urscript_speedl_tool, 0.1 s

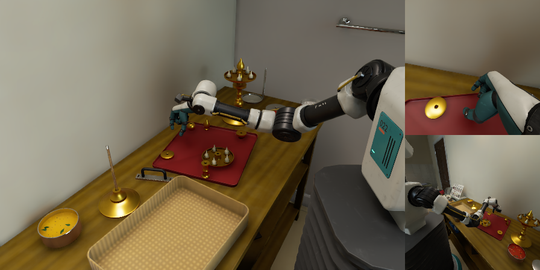R -115 648 1054, -22 96 -16, -62 -1 79, 29, tips 15 16 124, 15 78 125, 7 43 74, -10 40 66, -21 39 60. Base. Camera 728, -1 54 84, 100 2 0

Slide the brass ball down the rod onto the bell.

speedl(in_tool([-0.195, 0.104, -0.048, -0.04, 0.00, 0.21]), a=5)
rq_move(177)
set_thumb([0.000, 0.000, 0.000])
set_index([0.000, 0.000, 0.000])
set_middle([0.000, 0.000, 0.000])
set_ring([0.000, 0.000, 0.000])
set_little([0.000, 0.000, 0.000])
set_base([0.000, 0.000, 0.00])
